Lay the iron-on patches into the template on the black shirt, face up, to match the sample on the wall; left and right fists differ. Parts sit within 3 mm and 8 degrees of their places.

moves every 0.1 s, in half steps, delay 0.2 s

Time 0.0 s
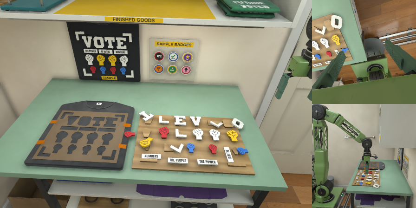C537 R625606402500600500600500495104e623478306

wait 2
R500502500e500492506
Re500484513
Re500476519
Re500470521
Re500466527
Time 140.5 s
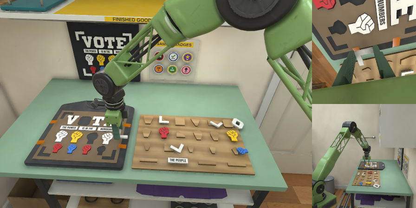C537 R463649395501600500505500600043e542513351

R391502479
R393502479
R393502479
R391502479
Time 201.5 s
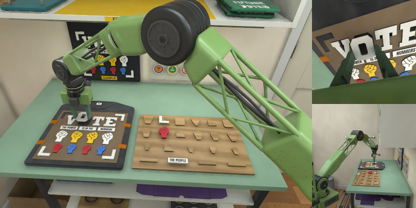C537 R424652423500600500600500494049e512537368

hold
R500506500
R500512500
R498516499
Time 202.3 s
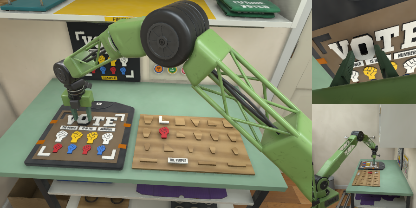C537 R423655423500600500600500494049e511539369

hold
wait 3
R502500501
hold
R502500501
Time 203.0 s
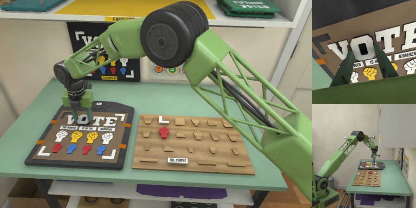C537 R423656423500600500600500495049e511539369

hold
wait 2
R500504500
R501508498
R499510497
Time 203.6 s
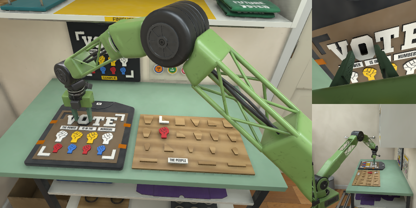C537 R424656423500600500600500495049e511539369

R498508499
R500506500
R502504501
R500502500
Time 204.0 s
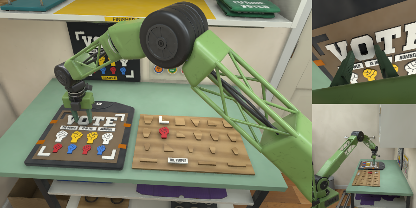C537 R423657422500600500600500495049e510540369

hold
hold
hold
R500500500498500499504
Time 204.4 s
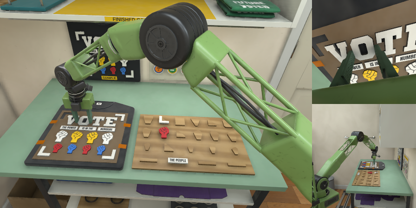C537 R423658422500600500600500495049e510540369

hold
hold
hold
hold
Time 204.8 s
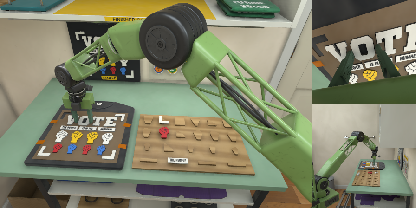C537 R424658422500600500600500495053e510540369

hold
R500490500
R502478501
R513468500502490501500
R525466501500476500500
R546468502500464500500
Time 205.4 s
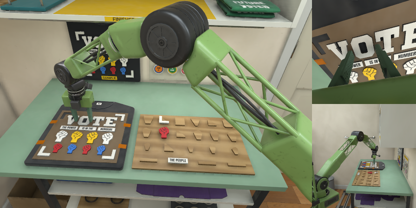C537 R424654422500600500600500498053e512537369

R568478504500456500500
R591482505500452500500
R605490507500452500500
R609496507500452500500
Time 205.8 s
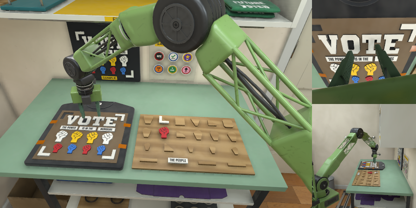C537 R438649423500600500596500528053e521526368

R611498507501450498500
R611500507499450497500
R611500505498452499500
R611498505500452500500
